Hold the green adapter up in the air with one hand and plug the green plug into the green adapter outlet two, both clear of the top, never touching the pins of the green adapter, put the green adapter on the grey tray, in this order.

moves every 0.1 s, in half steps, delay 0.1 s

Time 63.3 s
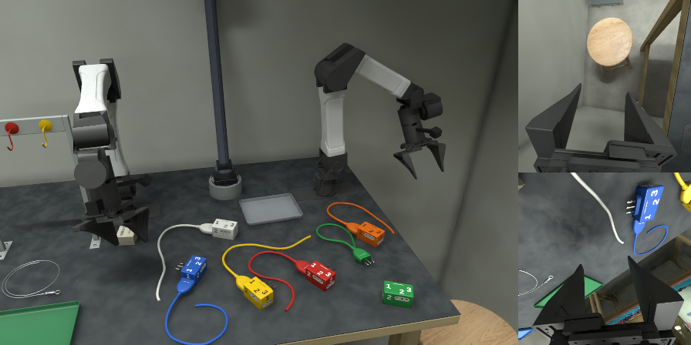C529 R425646440521589459593469479075 L622652522532589468405531494075

hold
L492500486503508499500
L480500462505520498500
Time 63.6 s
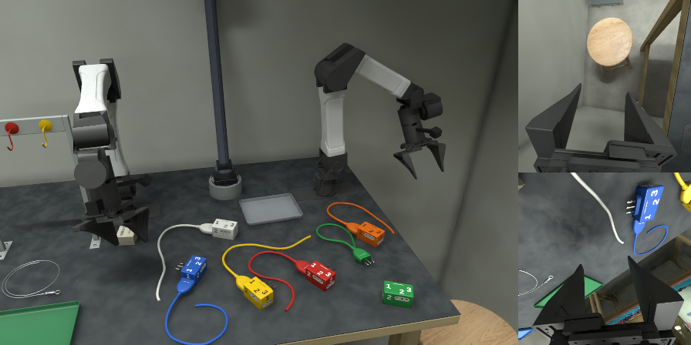C529 R425646440521589459593469479075 L621652521531589468405531495075

L466498433509536493500
L452498409512554490500
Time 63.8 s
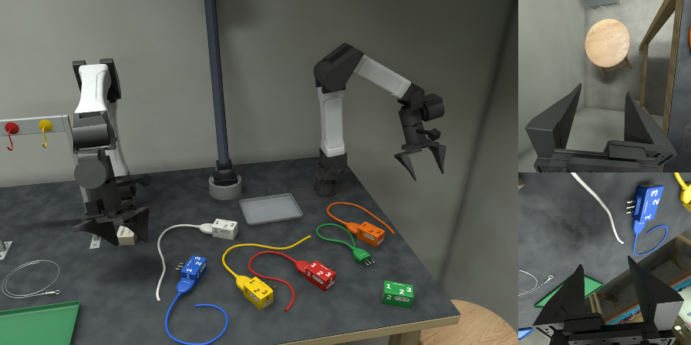C529 R425646440521589459593469479075 L618652515529590467406533507075

L440498393518568488500
L433498384518578486500
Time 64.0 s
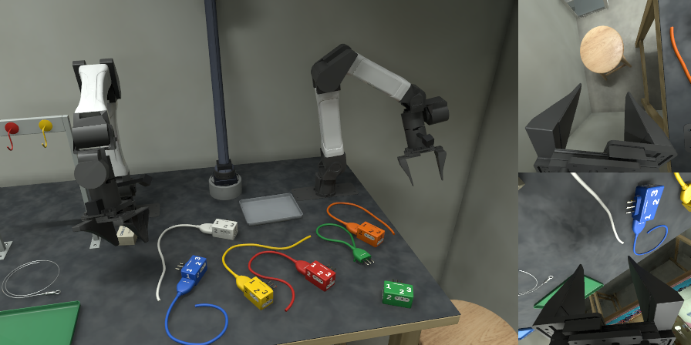C529 R425646440521589459593469479075 L613651504525590465412536530075

L429496383519584484500
L432492382518590481500
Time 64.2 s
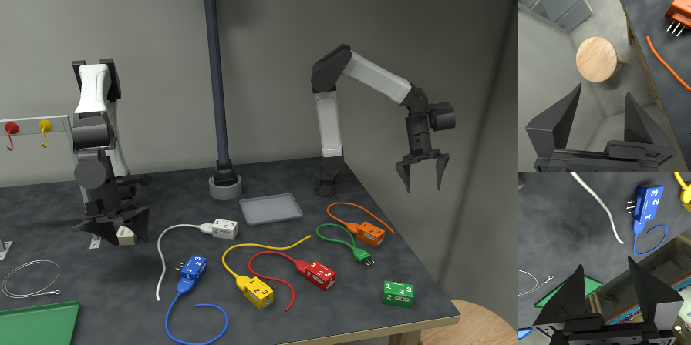C529 R425646440521589459593469479075 L606651492520591464426538555075

L436492383519594479500
L437496386517594479500
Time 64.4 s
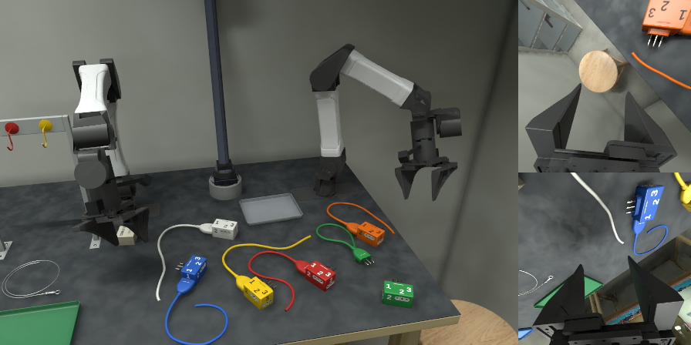C529 R425646440521589459593469479075 L600650480515592464450539577075

L435500389517598479500
L438500399516598480500
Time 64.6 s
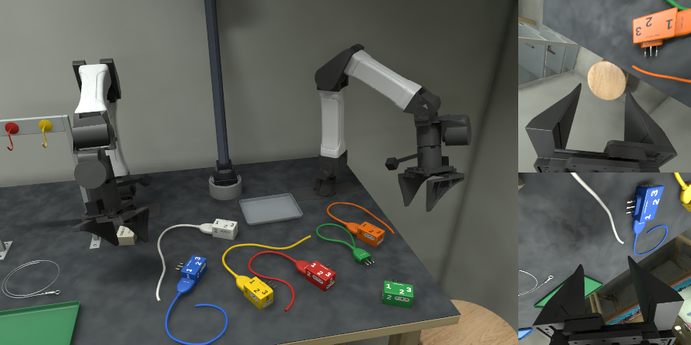C529 R425646440521589459593469479075 L594650469511593464480537591075

L442500400515598478500
L444500399513598477500
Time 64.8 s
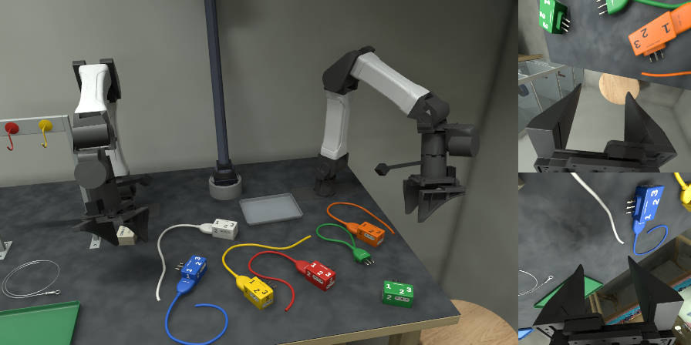C529 R425646440521589459593469479075 L589650458506594466514533593075

L446500400510598478500
L447500403510600478500
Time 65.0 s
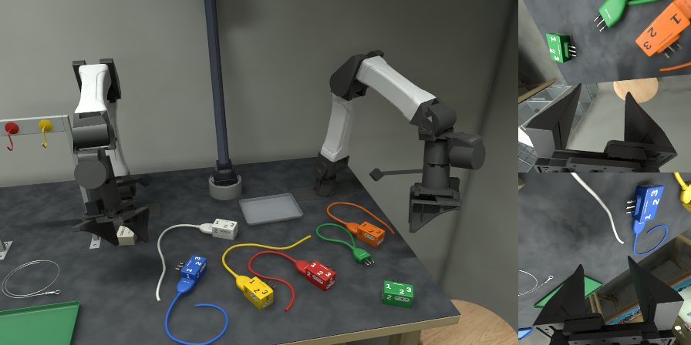C529 R425646440521589459593469479075 L584650448502594467546528584075

L448502412509600478500
L449506420509600478500
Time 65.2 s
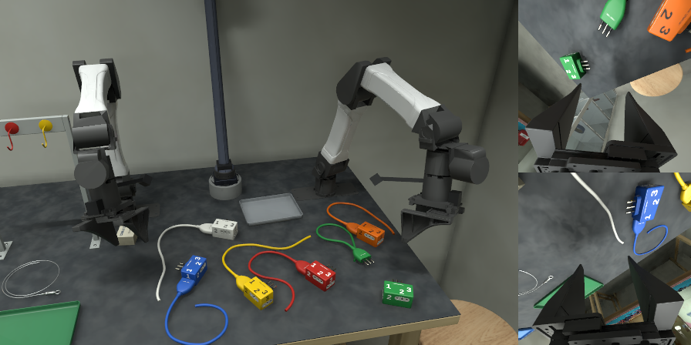C529 R425646440521589459593469479075 L579650438499595469574521564075

L452512430506598479500
L458516432506596479500
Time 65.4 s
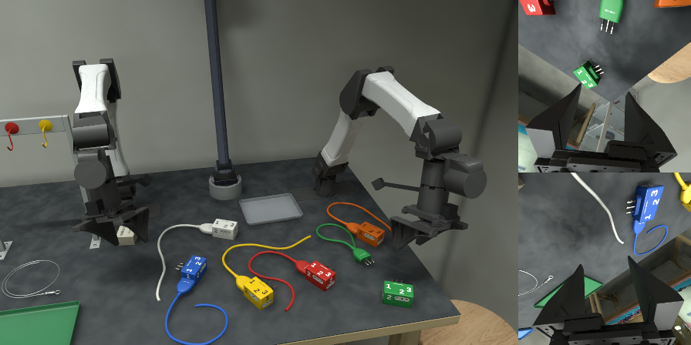C529 R425646440521589459593469479075 L575650431496596471592514536075

L468518445505588481500
L476518456503574482500
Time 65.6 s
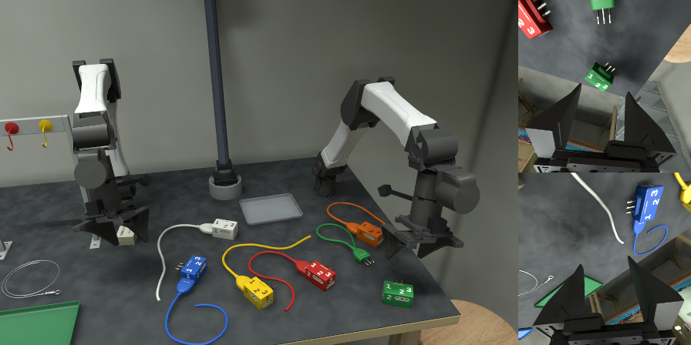C529 R425646440521589459593469479075 L572652424494596474600507506075

L484518475503558486500
L491518486502542490500
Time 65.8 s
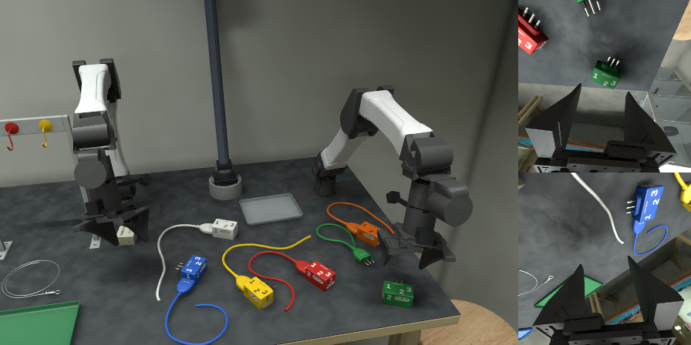C529 R425646440521589459593469479075 L570654421494597475599502485075

L496516494502526494500
hold
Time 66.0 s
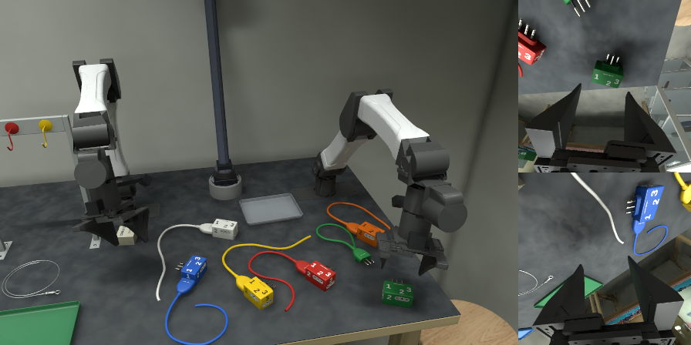C529 R425646440521589459593469479075 L569655421493597476597501475075

hold
hold
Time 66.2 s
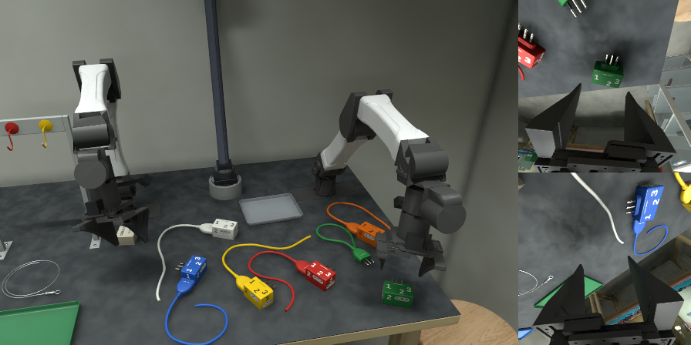C529 R425646440521589459593469479075 L569655421493597476597500474075

L500506500503502499500
hold
hold
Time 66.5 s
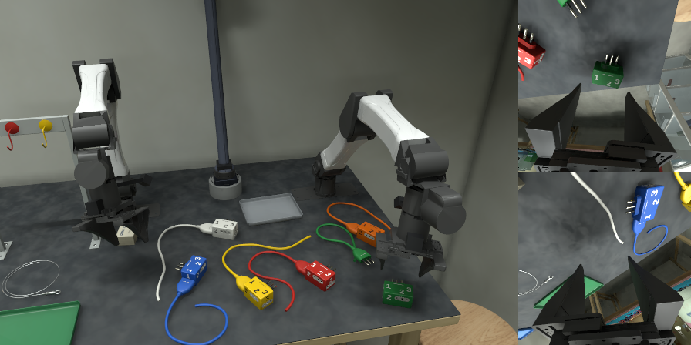C529 R425646440521589459593469479075 L569655421493597476597501474075

hold
L501522496500500496500
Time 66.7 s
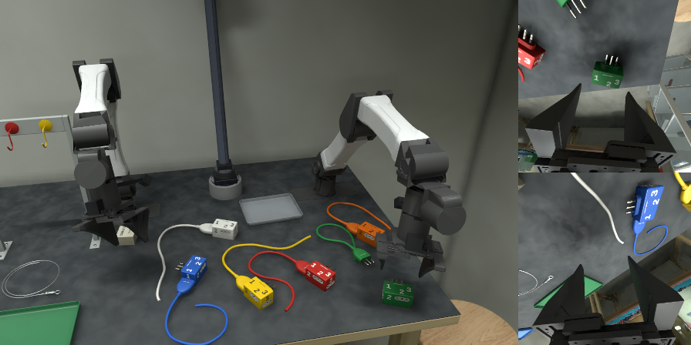C529 R425646440521589459593469479075 L569655421493597476597500474075

L502540490498498493500
L500554489498498493500
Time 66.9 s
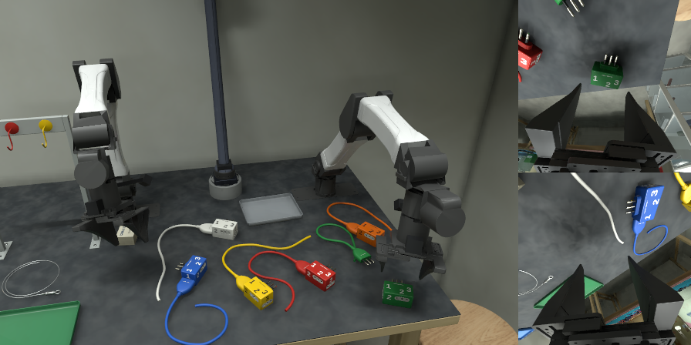C529 R425646440521589459593469479075 L570659420495597476597498474075

L501552487498498495500
L502552490
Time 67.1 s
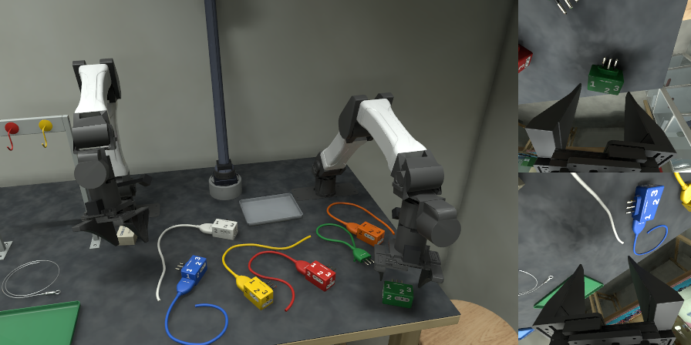C529 R425646440521589459593469479075 L570663418497597475597496475075

L500548494
L499540497501500498500
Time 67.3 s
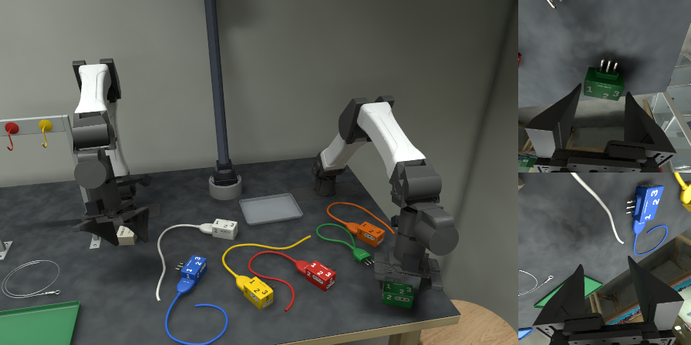C529 R425646440521589459593469479075 L570667418498597474597496475075

L501530498
L500520500
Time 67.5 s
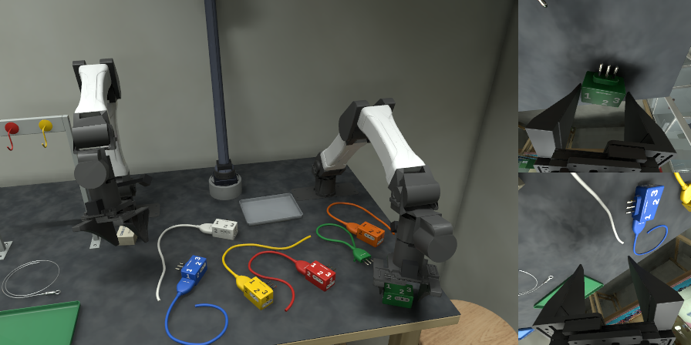C529 R425646440521589459593469479075 L570670417498596474597495475075

hold
hold
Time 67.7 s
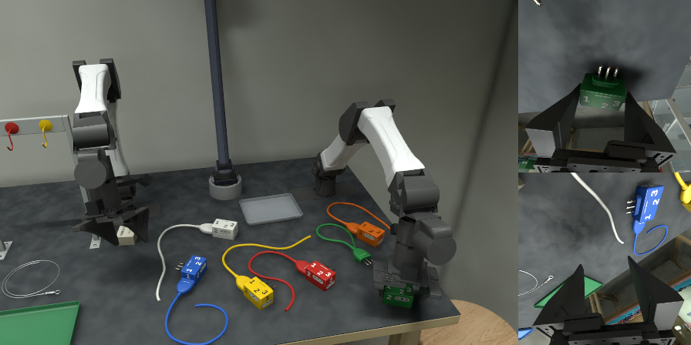C529 R425646440521589459593469479075 L570671417498596474597495475075

L499508502503500499460
L499508502503500499460
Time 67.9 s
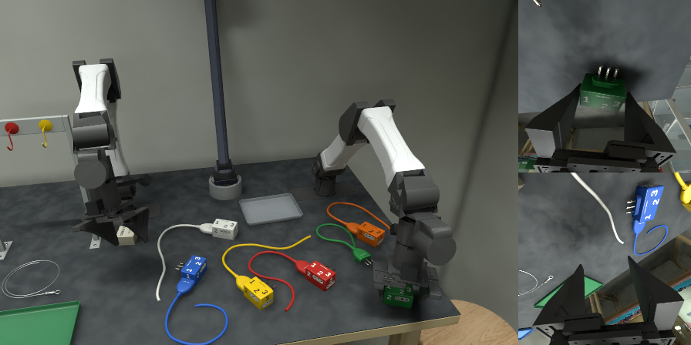C529 R425646440521589459593469479075 L570671417498597474597495475062

L500506500502500501460
L500506500500500500490
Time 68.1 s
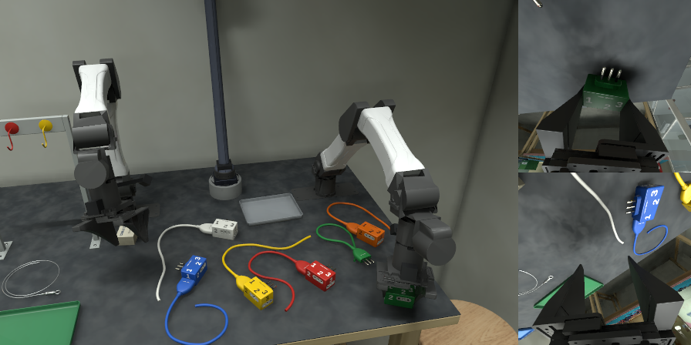C529 R425646440521589459593469479075 L570671417498596474597495475060

L496506500501500498490
L499508502503500499490
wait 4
R493490523 L496478500
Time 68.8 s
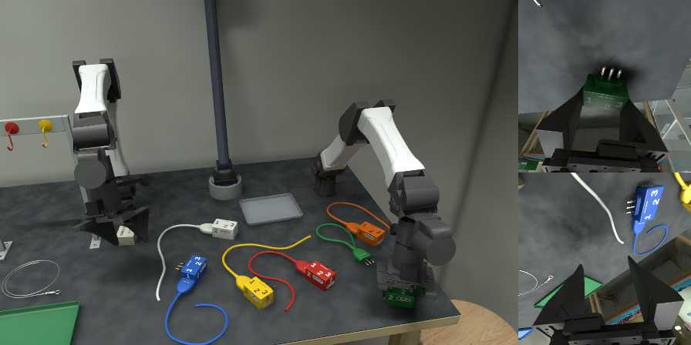C529 R425646440521589459593469479075 L570671417498597474597495475060

R487478551 L488450504
R482464581 L463424513500506500500
